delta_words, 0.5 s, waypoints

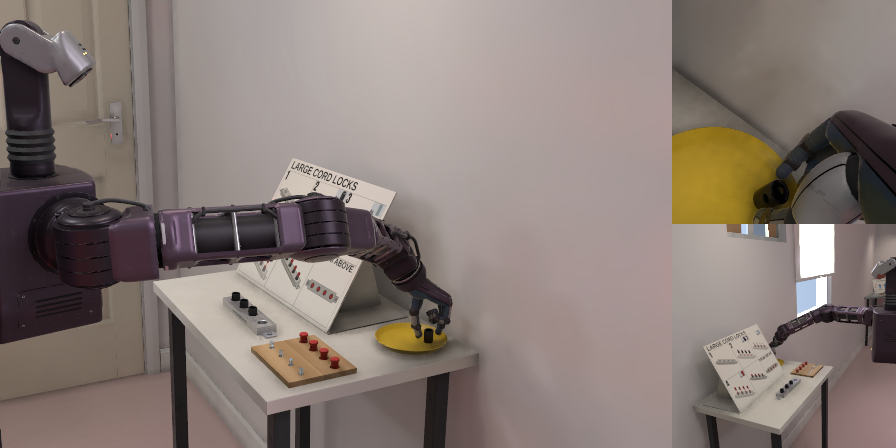R 185 556 1349, 0 100 0, 93 0 37, 16, tips 13 20 105, 13 60 106, 6 36 62, -8 34 55, -18 33 50. Base. Camera 583, 1 25 97, 100 -2 0

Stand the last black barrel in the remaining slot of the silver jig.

R left 1 down 1 close 9t500506500i500494500m500500500r500500499l500500500 B500500500
